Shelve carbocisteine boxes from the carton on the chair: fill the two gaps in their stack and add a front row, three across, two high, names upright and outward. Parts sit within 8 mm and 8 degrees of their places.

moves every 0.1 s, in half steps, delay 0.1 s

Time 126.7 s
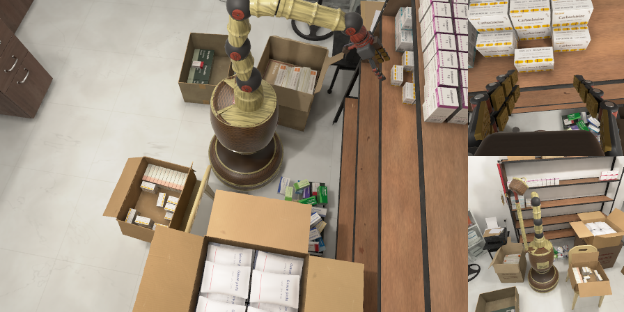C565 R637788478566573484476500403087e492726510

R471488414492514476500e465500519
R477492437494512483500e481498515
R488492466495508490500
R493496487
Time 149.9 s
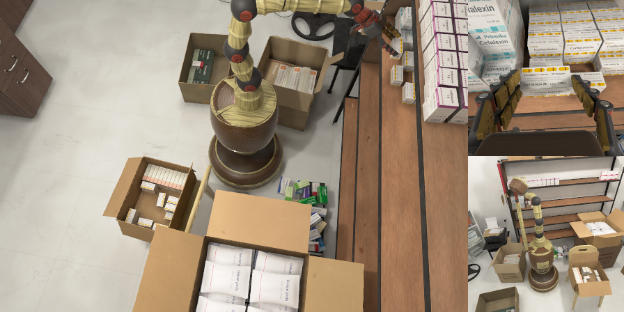C565 R653781505576563485480500402080e496727508

R538508489502500504500
R563514486502500507500
R570516484500500508500
R563514486500500506500
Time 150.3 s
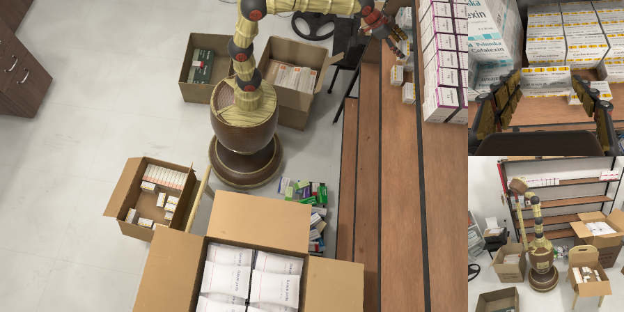C565 R662784503573567485480500402080e505727509

R546512489501500501500
R524510492
R506508494500500500510
R497504497500500500507
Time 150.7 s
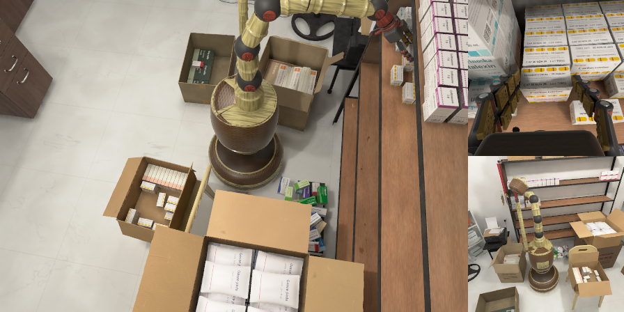C565 R672787501571568486480500402080e517728509

hold
hold
R496496499
R479486502
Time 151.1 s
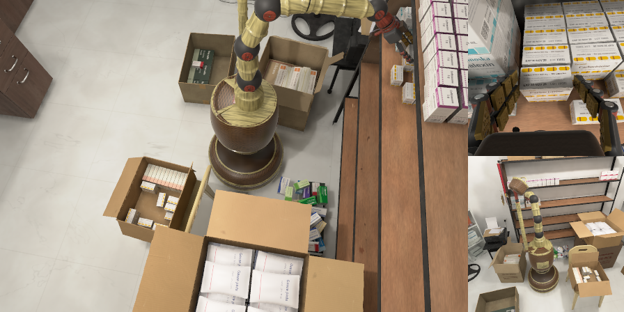C565 R672788501571569486480500402087e518728509

R458474507500500497500
R431462512498500493500
R413462508497500489500
R412468483497500486500
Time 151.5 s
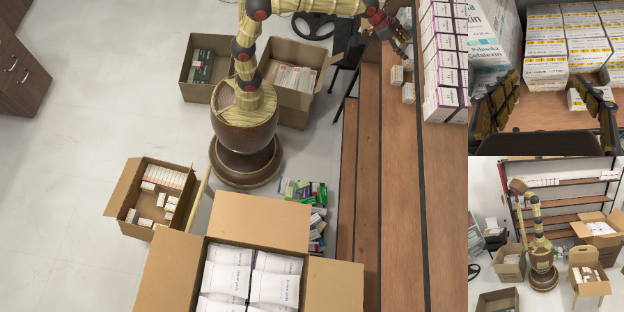C565 R662783503574566485480500402087e509727509

R422480448498500487500
R447494414
R469504399
R482506411
